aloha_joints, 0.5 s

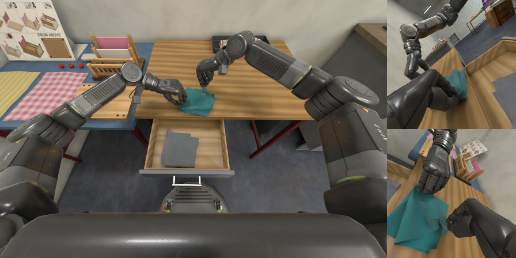R joints 85 28 -77 78 88 -58 -21, 593 -49 864, 5 0 -100, 42 91 2, 0, tips 13 42 124, 21 53 126, 4 47 124, -13 47 121, -28 49 109. L joints 66 39 -64 88 112 -56 -58, 506 55 833, 2 -35 -94, -3 94 -35, 0, tips 14 -34 125, 22 -48 125, 4 -50 126, -13 -47 121, -28 -48 109. Torso joints 219. Base. Head 0 54. Camera 121 0 1287, 48 0 -87, 0 -100 0
[1.150, 0.675, -1.119, 1.535, 1.953, -0.974, -1.017, 0.00, 0.014, -0.034, 0.125, 0.022, -0.048, 0.125, 0.004, -0.050, 0.126, -0.013, -0.047, 0.121, -0.028, -0.048, 0.109, 1.477, 0.492, -1.342, 1.358, 1.543, -1.014, -0.365, 0.00, 0.013, 0.042, 0.124, 0.021, 0.053, 0.126, 0.004, 0.047, 0.124, -0.013, 0.047, 0.121, -0.028, 0.049, 0.109, 0.219, 0.000, 0.000, 0.000, 0.000, 0.949]

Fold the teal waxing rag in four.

[1.147, 0.674, -1.120, 1.531, 1.954, -0.974, -1.020, 0.00, 0.016, -0.053, 0.119, 0.020, -0.040, 0.122, 0.004, -0.045, 0.124, -0.012, -0.047, 0.121, -0.028, -0.049, 0.109, 1.489, 0.578, -1.393, 1.511, 1.420, -0.965, -0.097, 0.00, 0.017, 0.057, 0.118, 0.021, 0.041, 0.122, 0.004, 0.046, 0.123, -0.012, 0.047, 0.121, -0.028, 0.049, 0.109, 0.220, 0.000, 0.000, 0.000, 0.001, 0.949]
